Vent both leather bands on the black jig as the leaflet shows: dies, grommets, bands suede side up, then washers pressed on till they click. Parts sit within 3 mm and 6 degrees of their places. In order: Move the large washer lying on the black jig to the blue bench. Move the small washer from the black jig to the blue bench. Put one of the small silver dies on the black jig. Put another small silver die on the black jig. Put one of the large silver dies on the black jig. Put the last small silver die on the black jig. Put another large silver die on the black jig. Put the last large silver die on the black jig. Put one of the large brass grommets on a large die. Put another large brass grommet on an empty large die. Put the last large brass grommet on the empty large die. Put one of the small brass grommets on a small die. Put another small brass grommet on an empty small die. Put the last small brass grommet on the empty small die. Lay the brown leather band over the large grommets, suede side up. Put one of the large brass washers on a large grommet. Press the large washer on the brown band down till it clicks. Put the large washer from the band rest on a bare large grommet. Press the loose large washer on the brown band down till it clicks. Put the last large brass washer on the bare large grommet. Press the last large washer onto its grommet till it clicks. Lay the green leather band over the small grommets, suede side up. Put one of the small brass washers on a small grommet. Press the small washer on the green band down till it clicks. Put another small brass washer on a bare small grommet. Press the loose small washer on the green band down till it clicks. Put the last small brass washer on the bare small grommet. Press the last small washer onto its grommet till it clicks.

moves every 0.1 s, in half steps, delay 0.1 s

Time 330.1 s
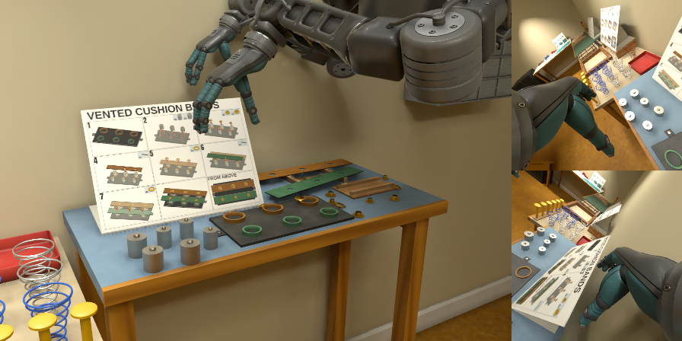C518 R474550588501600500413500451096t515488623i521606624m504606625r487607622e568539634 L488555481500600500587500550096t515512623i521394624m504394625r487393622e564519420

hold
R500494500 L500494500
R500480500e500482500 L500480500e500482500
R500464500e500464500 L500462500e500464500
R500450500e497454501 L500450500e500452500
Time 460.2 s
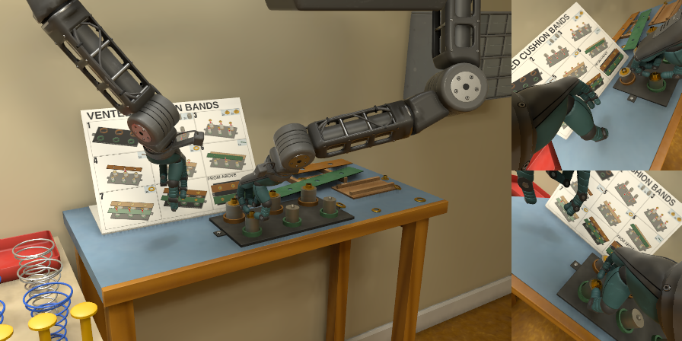C518 R501618513496600502440496580011t517528606i517565608m506543571r490540563e605545507 L459602501500600500499500400051t515486625i524420625m507420625r490460566e410478463

R514452513499504502500m500501500r500501500
R535444533500506500500t500504501i500497501m500501502r500500501
R559452555500510500500t500501500i500499500m500500501r500500501
R574472569500510500500t500502500i500499500m500500502r500499502
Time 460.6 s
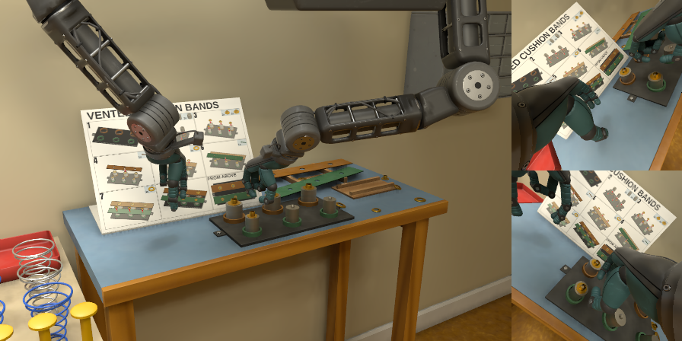C518 R507607519496600502444496582007t517531606i518562608m506543573r490541565e614544507 L459602501500600500499500400051t515486625i524420625m507420625r490460566e410478463

R580490576500510500500t500500499i500499499m500500499r500499500e576494532
R583498579501510498500t500501500i500499500m500500501r500500501e571492537
R582500581501512498500m500500499r500500499e569488536
R583500579501512498500i500499500m500500499r500501498e568484533
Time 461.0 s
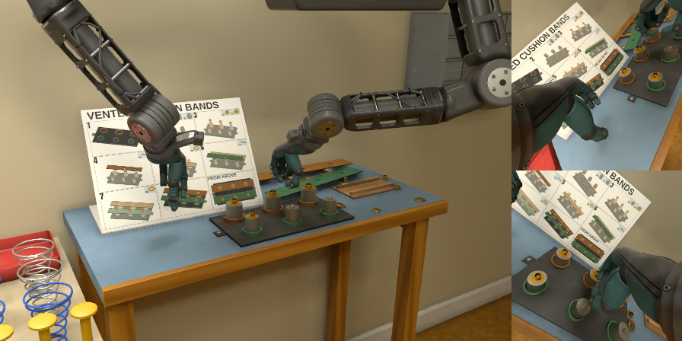C518 R522606533496600502449496586006t517532606i518562607m506543574r490540566e626542512 L459602502500600500499500400051t515486625i524420625m507420625r490460566e410478463

R583500579500512500500m500500501r500501500e568480535
R583500579500512500500r500500501e565476536
R583502579501510498500
R583500579501510498500
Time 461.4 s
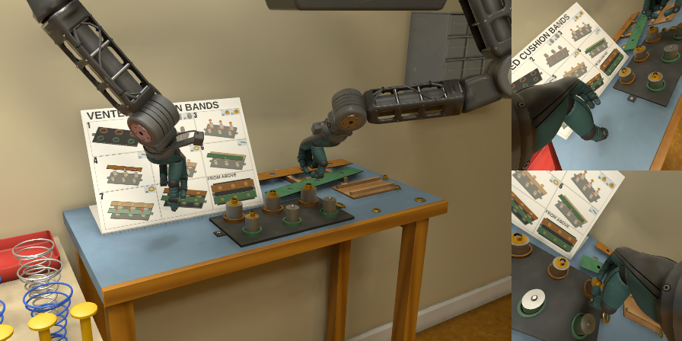C518 R539606550496600502456496590005t517532606i518561607m506543574r490541566e640538520 L459602501500600500499500400051t515486625i524420625m507420625r490460566e410478463

R583500579500512500500
R585500580500512500500
R583502579501510498500e555462544
R583502579501510498500
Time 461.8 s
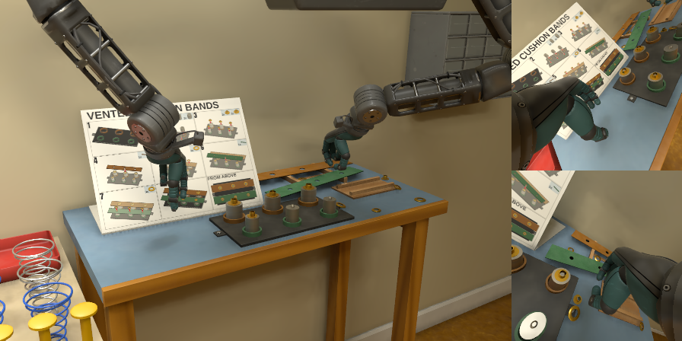C518 R556606567497600503463496593005t517532606i518561607m506543574r490540566e652531527 L459602501500600500499500400051t515486625i524420625m507420625r490460566e410478463

R583500579501512498500
R584500577500512500500
R585500580500510500500
R585500580499510497500e539450544
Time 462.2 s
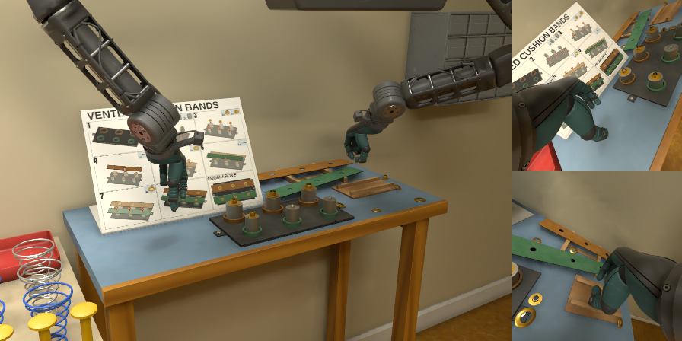C518 R576606585497600503471496596005t517532606i518561607m506543574r490540566e664520538 L459602501500600500499500400051t515486625i524420625m507420625r490460566e410478463

R585500580499512497500e533452543
R583500579500512500500e529452537
R584506577500510500500e523458532
R582516576501510498500e514470526
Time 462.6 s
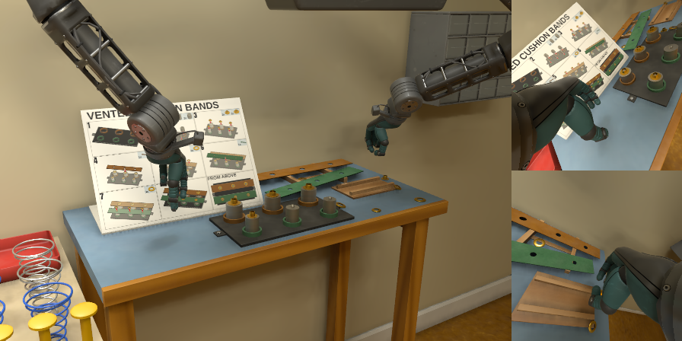C518 R591606600498600503478497597005t517532606i518561607m506543574r490540566e669512545 L459602501500600500499500400051t515486625i524420625m507420625r490460566e410478463

R572538570501510498500e500496515
R556566556500510500500e481528503
R535576533500510500500e473544492
R515564516500508500500
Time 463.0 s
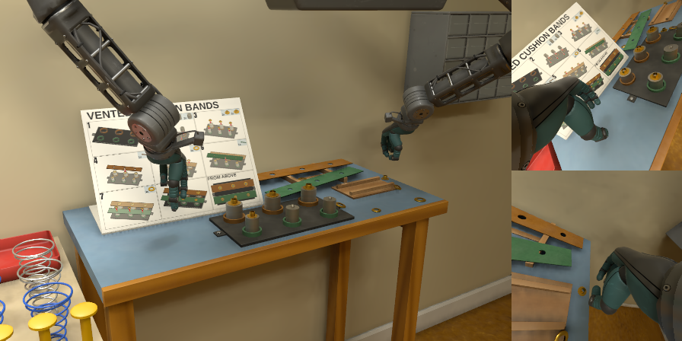C518 R604616613499600503485497599005t517532606i518561607m506543574r490540566e670511548 L459602502500600500499500400051t515486625i524420625m507420625r490460566e410478463

R505540504
R502520501
hold
hold
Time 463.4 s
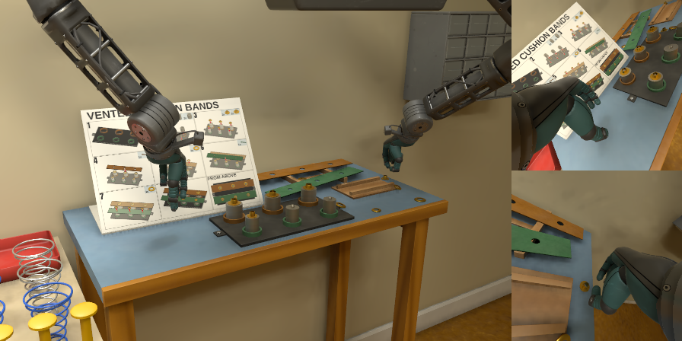C518 R606623614499600503488497599005t517532606i518561607m506543574r490540566e665517546 L459602501500600500499500400051t515486625i524420625m507420625r490460566e410478463

R499500502
hold
hold
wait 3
R492510499
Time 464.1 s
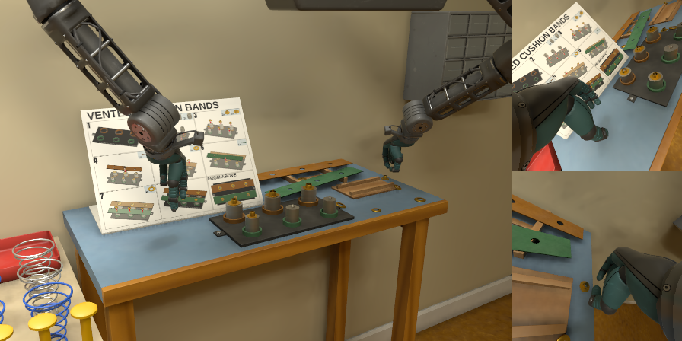C518 R606623615499600503488497599005t517532606i518561607m506543574r490540566e665518546 L459602501500600500499500400051t515486625i524420625m507420625r490460566e410478463

R486522498
R481528498
R486524498
R494520499
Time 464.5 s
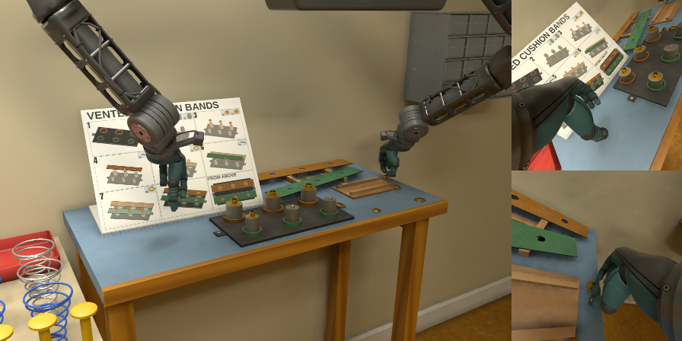C518 R602628614499600503488497599005t517532606i518561607m506543574r490540566e662522545 L459602501500600500499500400051t515486625i524420625m507420625r490460566e410478463

R498516499
R500510500
hold
hold
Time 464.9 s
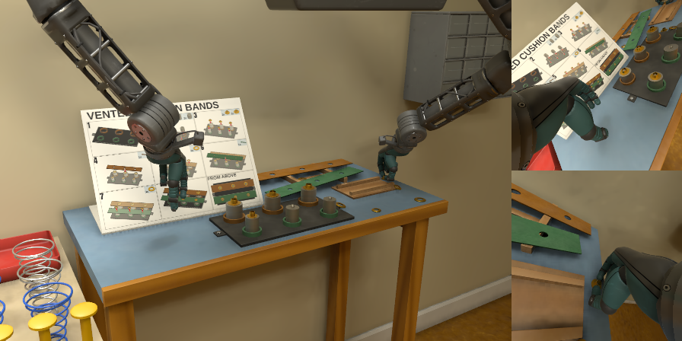C518 R602630614499600503488497599005t517533606i518561607m506543574r490540566e660524545 L459602501500600500499500400051t515486625i524420625m507420625r490460566e410478463

Rt500504501i500496501
hold
Rt500504500i500495500
Rt500499499i500499499
Rm500500498r500500499
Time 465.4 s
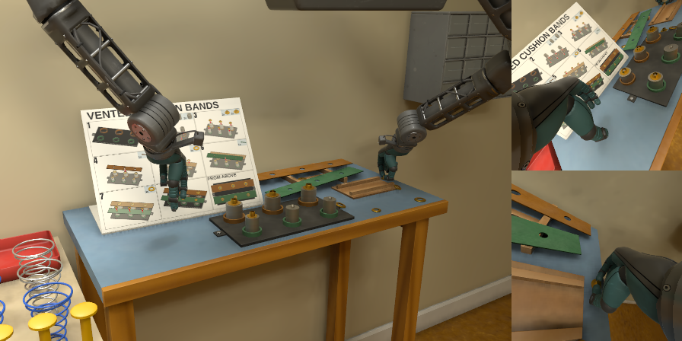C518 R602630614499600503488497599001t517535607i518559608m506543574r490540566e660524545 L459602502500600500499500400051t515486625i524420625m507420625r490460566e410478463

R500502500r500500498
Rt500501500i500499500m500500497r500500497
hold
R500498500
R500484500
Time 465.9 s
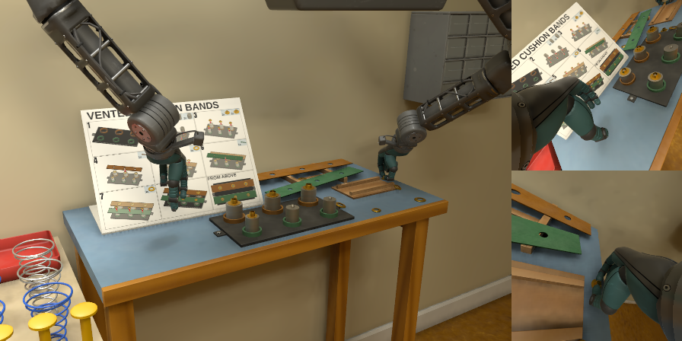C518 R602630614499600503488497599002t517534606i518558608m506543571r490540563e660524545 L459602501500600500499500400051t515486625i524420625m507420625r490460566e410478463

R499464497
R491440487t501502499
R476430470e530464501
R455442449i500498499e518480490
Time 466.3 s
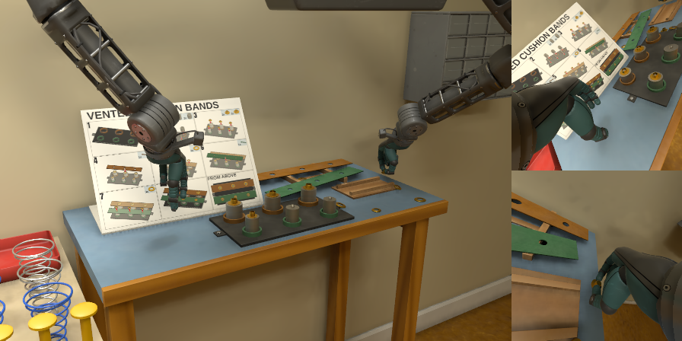C518 R601621612499600503488497599002t517534606i518559608m506543571r490540563e665518545 L459602502500600500499500400051t515486625i524420625m507420625r490460566e410478463

R437462430e500504476
R426482416e484524462
R423492413m500501499e474536455
R425496413e468540455
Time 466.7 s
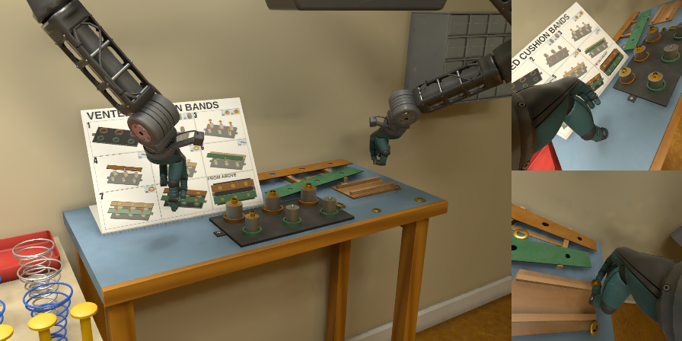C518 R588614598499600503488497599001t518534606i518558608m506543571r490540563e663521538 L459602501500600500499500400051t515486625i524420625m507420625r490460566e410478463

R425498413e464540453
R424498415502500501500e459538451
R424498415e454536451
R425498413e452534450
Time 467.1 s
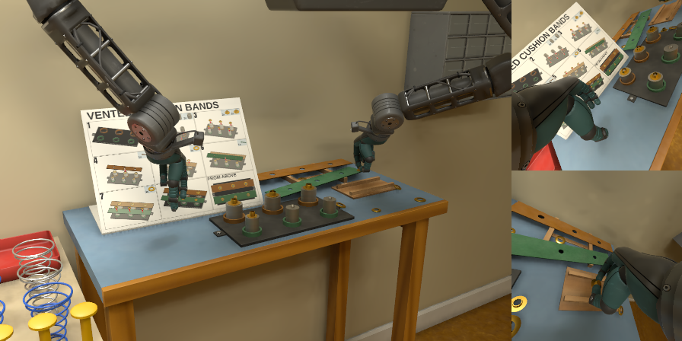C518 R575613582499600503488497599002t518534606i518558608m506544570r490540563e658527531 L459602501500600500499500400051t515486625i524420625m507420625r490460566e410478463

R427500414e450532451
R424498415e445530451
R424498415e443526450
R425498413e441522451
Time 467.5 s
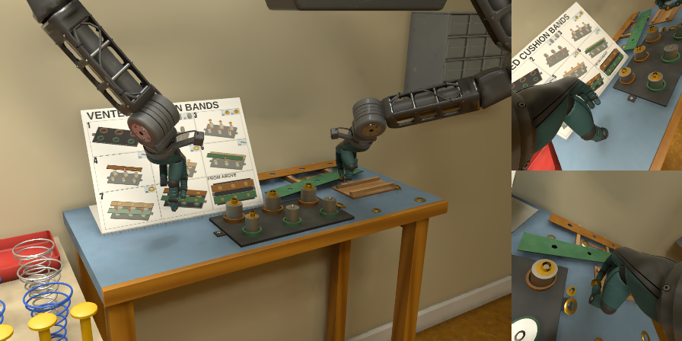C518 R560613564499600504488496599002t518534606i518558608m506544570r490540563e647534520 L459602501500600500499500400051t515486625i524420625m507420625r490460566e410478463

R427498414e440520453
R426498416e439518455
R426498416e436514456
R427498414e435510460
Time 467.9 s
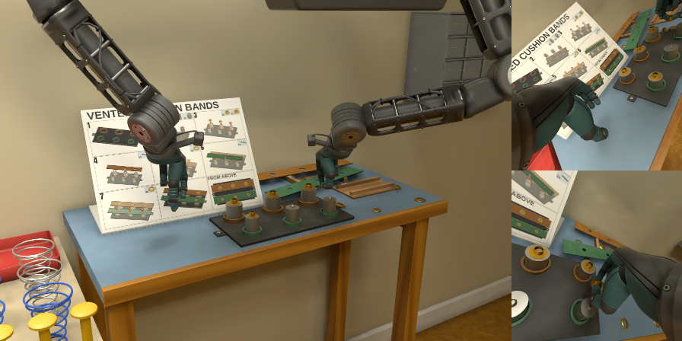C518 R544613546499600503488497599002t518534606i518558608m506544570r490540563e635538510 L459602501500600500499500400051t515486625i524420625m507420625r490460566e410479463

R431498419
R446498436
R462498457
R481500478
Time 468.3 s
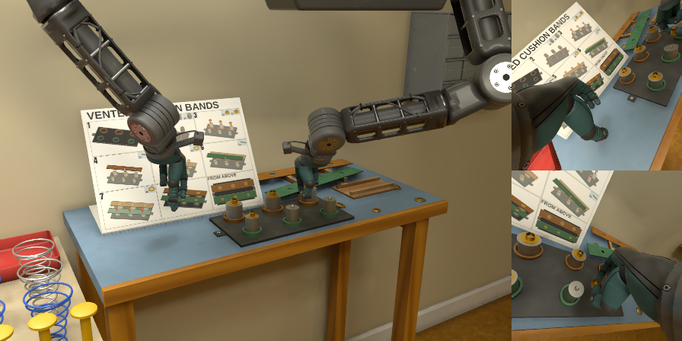C518 R530612530500600503488497599002t518534606i518558608m506544570r490540563e622540502 L459602501500600500499500400051t515486625i524420625m507420625r490460566e410478463

hold
R498500499
hold
hold
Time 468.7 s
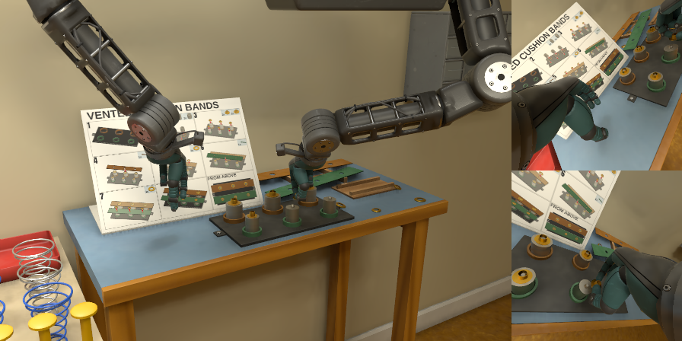C518 R528612527500600503488497599002t518534606i518558608m506544570r490540563e620540501 L459602502500600500499500400051t515486625i524420625m507420625r490460566e410478463

hold
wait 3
R494506499
R489512500
R487514499
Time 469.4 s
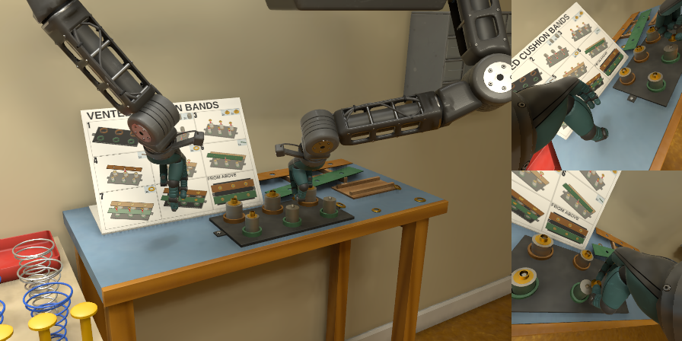C518 R527613527500600503488497599002t518534606i518558608m506544570r490540563e619540501 L459602501500600500499500400051t515486625i524420625m507420625r490460566e410478463

R490514498
R492512499
R496514500
R500514500
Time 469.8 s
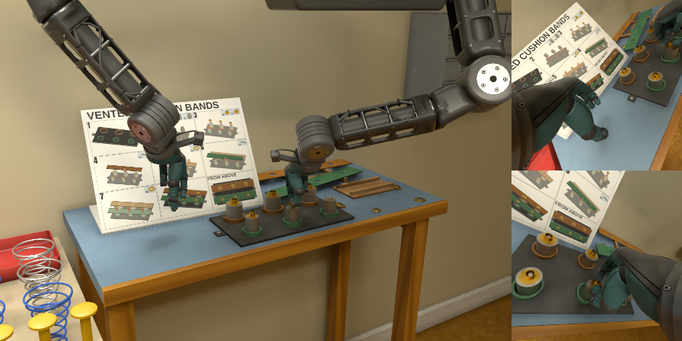C518 R525616526500600503488497599002t518534606i518558608m506544570r490540563e616541501 L459602501500600500499500400051t515486625i524420625m507420625r490460566e410478463

R502514501
Rt499501500
hold
R500502500
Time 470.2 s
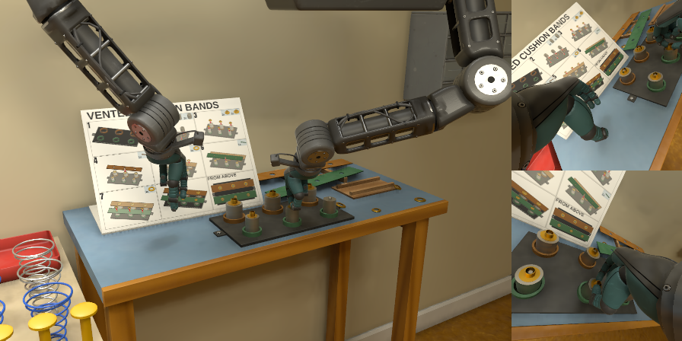C518 R525618526499600503488497599002t517534606i518558608m506544570r490540563e616541502 L459602501500600500499500400051t515486625i524420625m507420625r490460566e410478463

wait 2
Rt501500500i500499500
Rt500499500i500501500
Rt500496501i499503500
Rt500494502i499506500
hold
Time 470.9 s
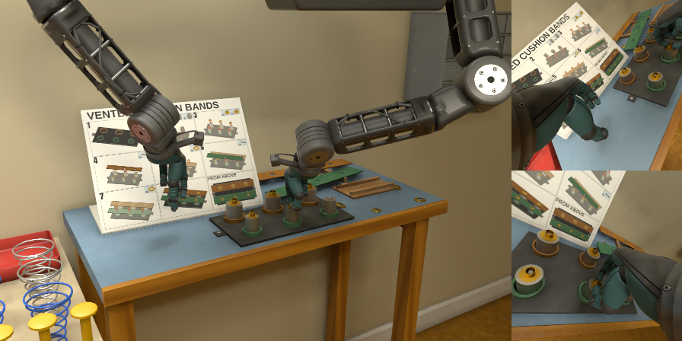C518 R525618526499600503488497599006t517532606i518561608m506544570r490540563e616541502 L459602501500600500499500400051t515486625i524420625m507420625r490460566e410478463

Rt500496501
Rt500497500
R501498498t499492500i499506500m500500501r500500501
R503482499t498482504i498517505m500500503r500500502
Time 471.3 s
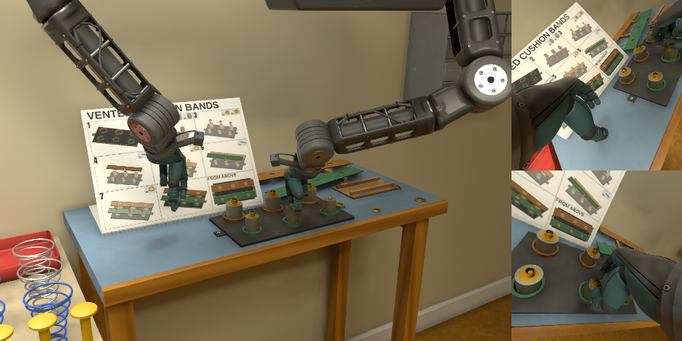C518 R525618526500600503488497599013t517527606i517566608m506544570r490540563e616541501 L459602501500600500499500400051t515486625i524420625m507420625r490460566e410478463

R504464502500498500500t499478513i498524516r500500502
R516450514498496499500t499478517i499519516m500500503r500500502
R530446527496496498500t500486512
R545458540494496499500t500495504i500505502e554492518
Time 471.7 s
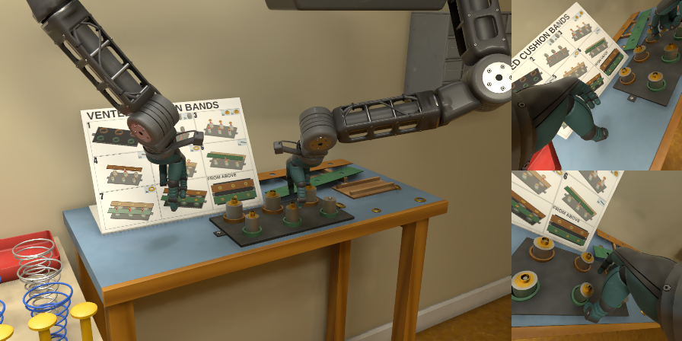C518 R528609529500600501486499599052t516500624i515591625m506544574r490540565e622539501 L459602501500600500499500400051t515486625i524420625m507420625r490460566e410478463

R553476548494496499500t500499501e558494526
R558490552495494498500e559492531
R558496550493494497500t499499500e557490530
R560498551494494499500e557488534
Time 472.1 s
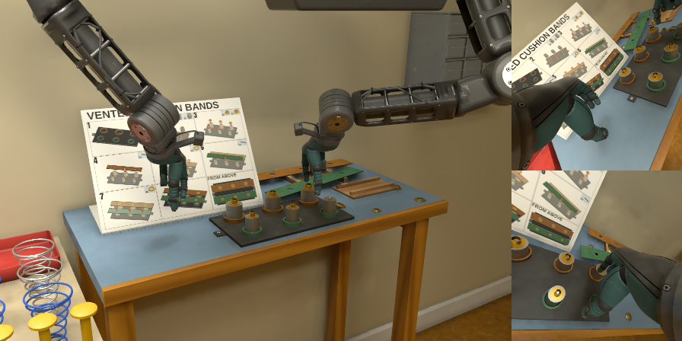C518 R538605538501600497483503598054t515499625i515594625m506544574r490540566e631538505 L459602501500600500499500400051t515486625i524420625m507420625r490460566e410478463

R559502553494496499500e556486536
R559508553495496498500
R556514551494496499500
R552530545494494499500
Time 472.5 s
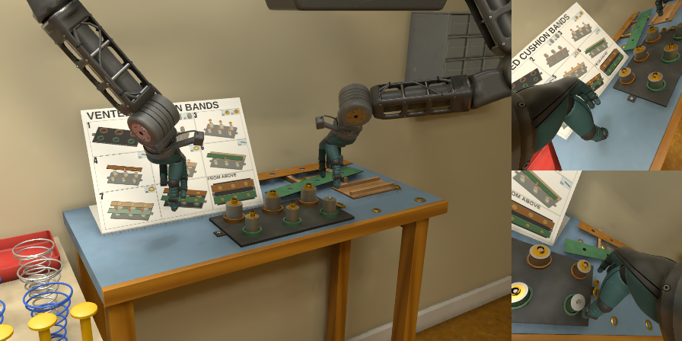C518 R550606549502600493479507598055t515499624i515594625m506544574r490540566e642535513 L459602501500600500499500400051t515486625i524420625m507420625r490460566e410478463

R544544538495494498500
R529550524495496498500
R512542512496498498500
R503526503498498499500
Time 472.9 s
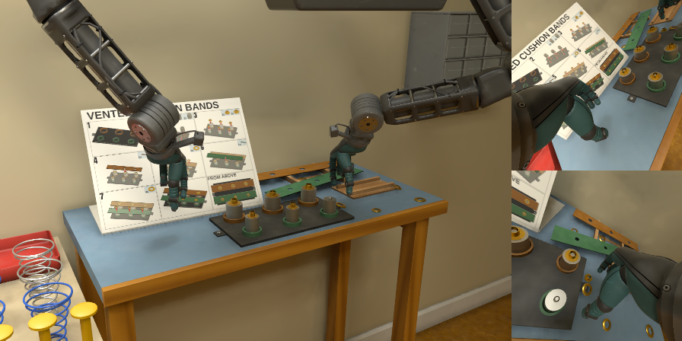C518 R558615555503599489476512596055t515499624i515594625m506544574r490540566e648533519 L459602502500600500499500400051t515486625i524420625m507420625r490460566e410478463

R500512500
hold
hold
R500500500
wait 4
R497510492
